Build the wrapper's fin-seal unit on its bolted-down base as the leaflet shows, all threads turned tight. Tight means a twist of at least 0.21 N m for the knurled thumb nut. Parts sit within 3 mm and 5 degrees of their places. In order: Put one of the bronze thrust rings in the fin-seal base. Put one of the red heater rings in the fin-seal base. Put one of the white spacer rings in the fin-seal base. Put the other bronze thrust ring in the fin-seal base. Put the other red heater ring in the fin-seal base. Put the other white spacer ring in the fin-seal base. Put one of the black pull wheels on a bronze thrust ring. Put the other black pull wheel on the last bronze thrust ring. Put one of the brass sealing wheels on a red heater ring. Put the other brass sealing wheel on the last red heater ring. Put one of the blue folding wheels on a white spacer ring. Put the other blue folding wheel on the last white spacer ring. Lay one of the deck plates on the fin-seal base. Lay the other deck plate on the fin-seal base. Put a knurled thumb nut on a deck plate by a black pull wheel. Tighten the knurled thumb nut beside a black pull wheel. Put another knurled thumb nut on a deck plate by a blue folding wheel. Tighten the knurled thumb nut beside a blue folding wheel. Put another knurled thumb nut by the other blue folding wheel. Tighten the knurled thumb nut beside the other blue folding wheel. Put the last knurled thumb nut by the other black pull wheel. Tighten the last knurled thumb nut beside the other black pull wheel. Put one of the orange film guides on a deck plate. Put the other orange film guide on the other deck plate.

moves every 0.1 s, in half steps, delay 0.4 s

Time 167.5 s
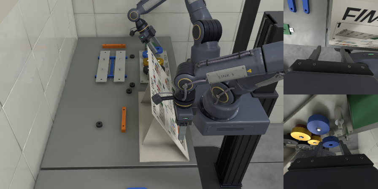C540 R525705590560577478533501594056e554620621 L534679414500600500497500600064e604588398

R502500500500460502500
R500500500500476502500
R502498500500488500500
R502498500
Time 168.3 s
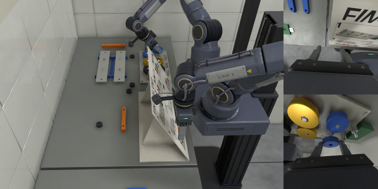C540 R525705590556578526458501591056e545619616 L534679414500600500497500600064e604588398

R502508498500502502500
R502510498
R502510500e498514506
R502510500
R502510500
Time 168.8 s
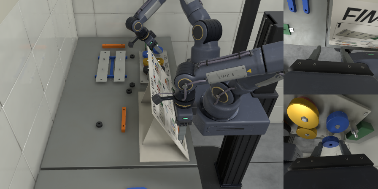C540 R525705590557578526458501591056e544619616 L534679414500600500497500600064e604588398

R502510500
R502510500
R502510500
R502510500
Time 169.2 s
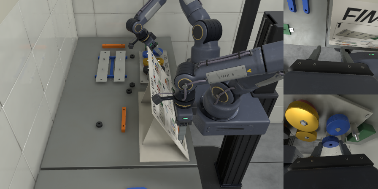C540 R525708590556579525459500591056e544621617 L534679414500600500497500600064e604588398

R502510500
R502510500
R502508500
hold
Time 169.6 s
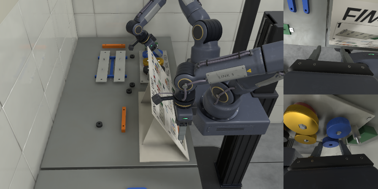C540 R525711590556579525459500591056e543623618 L534679414500600500497500600064e604588398

R502504500500500500500
hold
R502500500
hold
hold
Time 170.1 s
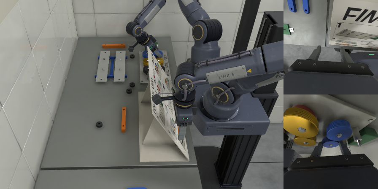C540 R525712590556579525459500591056e542624618 L534679414500600500497500600064e604588398

hold
hold
R502498500
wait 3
R502500500500500500510
R502500500500500500508
hold
hold
R502492500
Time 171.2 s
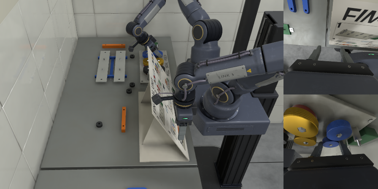C540 R525712590556579525459500591056e542624618 L534679414500600500497500600064e604588398

R502472500
R500452498500502502500
R494434496498504504500e526454490
R480434490496506510500e526458490
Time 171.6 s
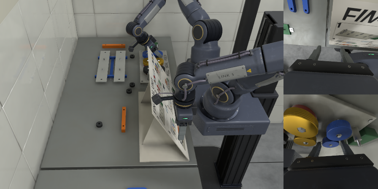C540 R525712590557579525459500591064e542624618 L534679414500600500497500600064e604588398

R450458479492512518500e510476492
R423488469490516526500e490500494
R407510464491518530500e476518498
R409522464491520530500e472524501
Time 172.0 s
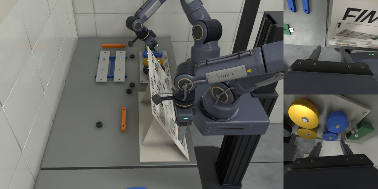C540 R524703589556579524460500592064e546617616 L534679414500600500497500600064e604588398

R407526466493520532500e472526501
R409528466495520534500e472528499
R411528466495518534500e472526497
R413526468495518532500e472524495
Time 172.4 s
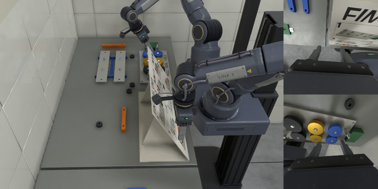C540 R510699584543589514470500595064e545616615 L534679414500600500497500600064e604588398

R417526472497518530500e470524493
R430522475498514526500e474520492
R446516479498510522500e480514492
R462512487498508516500e486512494
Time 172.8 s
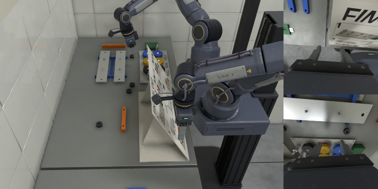C540 R490705576522597504484500599064e538621614 L534679414500600500497500600064e604588398

R482506494500506508500
hold
hold
R502498500
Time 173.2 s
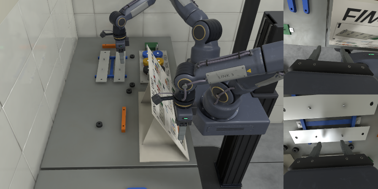C540 R475709571506600500494500600064e533626612 L534679414500600500497500600064e604588398

hold
R502498500500500500540
R502498500500500500540
R502498500500500500540
R502498500500500500540
R502500500500500502533
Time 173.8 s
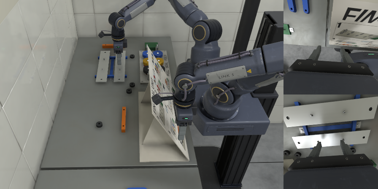C540 R471710569501600500498500600064e532626612 L534679414500600500497500600064e604589398

hold
hold
hold
hold
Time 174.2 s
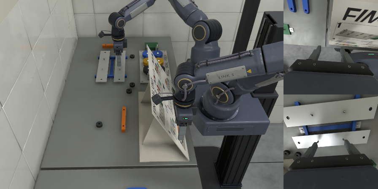C540 R471710569501600500498500600092e532626612 L534679414500600500497500600064e604589398

hold
hold
R502504500500498500500
R502508498
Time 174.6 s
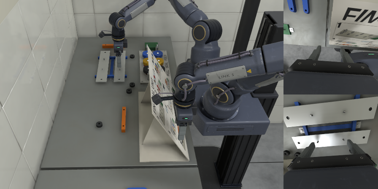C540 R471710570500600500498500600110e532626612 L534679414500600500497500600064e604589398

R502510498
R502510500
R502510500
R502510500
R502510500
R502510500
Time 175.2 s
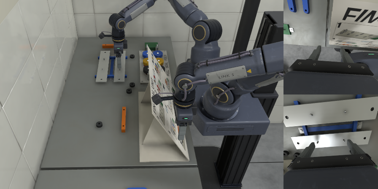C540 R472712569500600500497500600110e532627612 L534679414500600500497500600064e604589398

R500510500
R500508500
R502504500
hold
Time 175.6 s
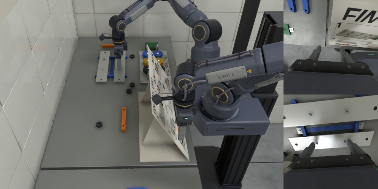C540 R472714569500600500497500600110e531628612 L534679414500600500497500600064e604589398

hold
R502498500500500500460
R502498500500500500460
R502500500500500500460
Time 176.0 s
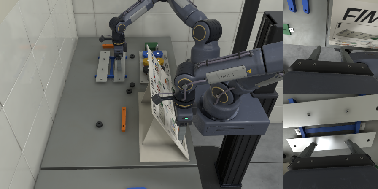C540 R471716569500600500497500600110e530629612 L534679414500600500497500600064e604589398

hold
R502498500500500500490
R502498500500500500490
R502498500500500500490
R502484500
R502464500e508488502
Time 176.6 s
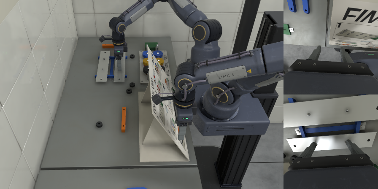C540 R472716569500600500497500600106e530629612 L534679414500600500497500600064e604589398

R510448500
R524440500
R546440499
R570448501e560450511
R584460502e570452513
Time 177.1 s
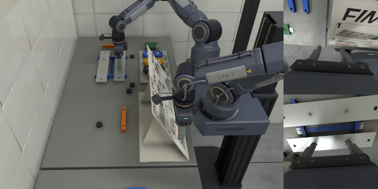C540 R472713569500600500497500600105e531628612 L534679414500600500497500600064e604588398

R590466502e574450507
R590476500e574452503
R588482502e574454497
R578492501e564464495
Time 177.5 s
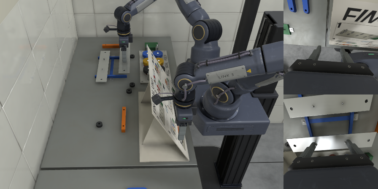C540 R479703569500600500497500600105e541618614 L534679414500600500497500600064e604588398

R566504501
R544516501
R524526500
R510520500
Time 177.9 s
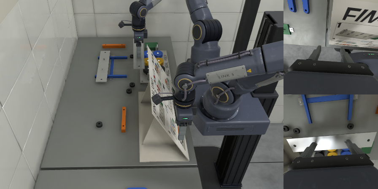C540 R500696570500600500497500600105e557607614 L534679414500600500497500600064e604588398

R504508500
hold
hold
hold
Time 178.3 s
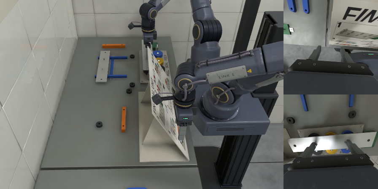C540 R510699570500600500497500600105e563604614 L534679414500600500497500600064e604588398

R502500500
R502504500
R502508500
R502510500
R502510500
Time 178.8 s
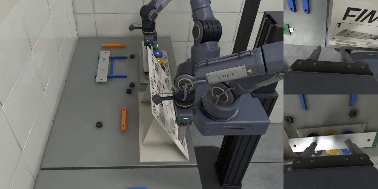C540 R510701570500600500497500600105e563605614 L534679414500600500497500600064e604588398

R502508500
R502508500
R500508500
R500510498
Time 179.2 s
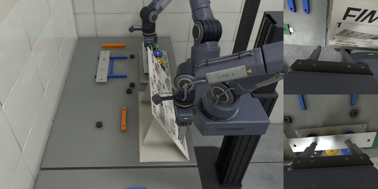C540 R510703570500600500497500600105e562606615 L534679414500600500497500600064e604588398

R502510500
R502508500
R502504500
hold
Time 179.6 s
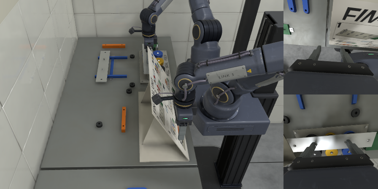C540 R510705570500600500497500600105e561607616 L534679414500600500497500600064e604588398

hold
R502498500
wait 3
R500500500500500500510
hold
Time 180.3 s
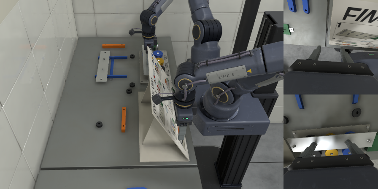C540 R510707570500600500497500600105e560608616 L534679414500600500497500600064e604588398

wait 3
R502498500
R502494500
R502476498
R496458498
R472456501
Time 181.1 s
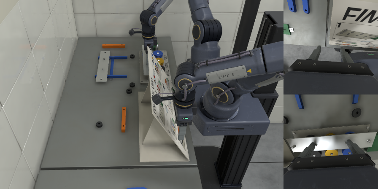C540 R510707570500600500497500600110e559609616 L534679414500600500497500600064e604588398

R444468499e472510501
R418488498e442536509
R404504498e422548505
R398516498e416552498
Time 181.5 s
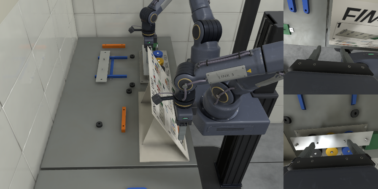C540 R510704570500600500497500600110e561605614 L534679414500600500497500600064e604588398

R402522498e420552492
R404524500500502502500e424552485
R404524500e428548479
R404524500e429548473
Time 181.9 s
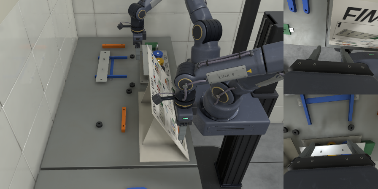C540 R493699570500600500497500600110e550611615 L534679414500600500497500600064e604588398

R408522498e433546469
R422520497e445540471
R436516499e455534473
R450512501e466528477
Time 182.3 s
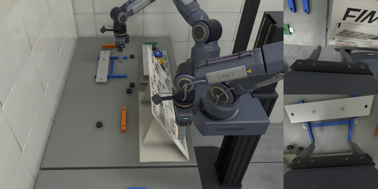C540 R472704570501600500498500600110e533622611 L534679414500600500497500600064e604588398

R460508501
R480504500
hold
hold
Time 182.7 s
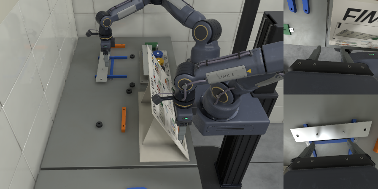C540 R456709569501600500498500600110e521631605 L534679414500600500497500600064e604588398

hold
hold
hold
R502500500
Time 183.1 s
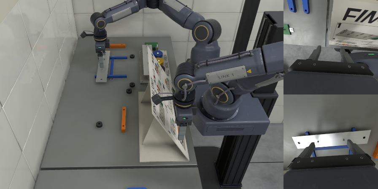C540 R448710569500600500498500600110e517634602 L534679414500600500497500600064e604589398

R502506500
R502510498
R500510498
R500510500
R502510500
R502510500
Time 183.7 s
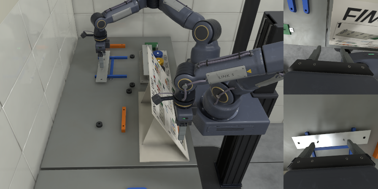C540 R449711569500600500498500600110e517634602 L534679414500600500497500600064e604589398

R502510500
R502508500
R502508500
R502508500
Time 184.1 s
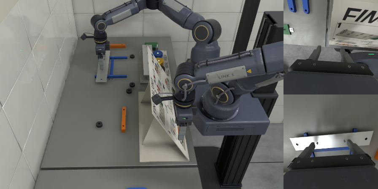C540 R448714569500600500498500600110e517636602 L534679414500600500497500600064e604589398

hold
hold
R502498500500498500460
R502498500500498500460
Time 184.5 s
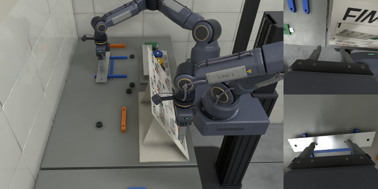C540 R448716569500600500498500600110e516637602 L534679414500600500497500600064e604589398

R502498500500500500460
hold
R502498500500500500460
R502498500500500500490
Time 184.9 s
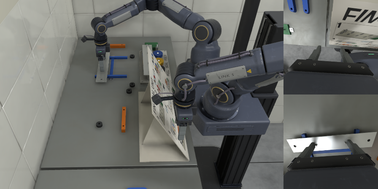C540 R448717569500600500497500600110e516637602 L534679414500600500497500600064e604589398

R502498500500500500490
R502484500500500500490
R502464500
R514446500e514476508
R534442499
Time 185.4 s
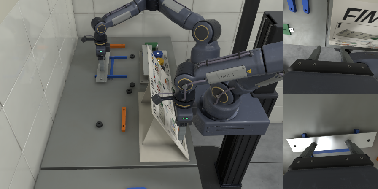C540 R448717569500600500497500600105e516637602 L534679414500600500497500600064e604589398

R558446501
R580456502
R594468502e567450533
R600476502e571454531
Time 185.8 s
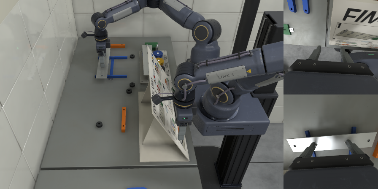C540 R450709569500600500497500600105e518634603 L534679414500600500497500600064e604588398

R602480502e573456527
R600482500e572456521
R602484500e574454515
R600486502e578452507
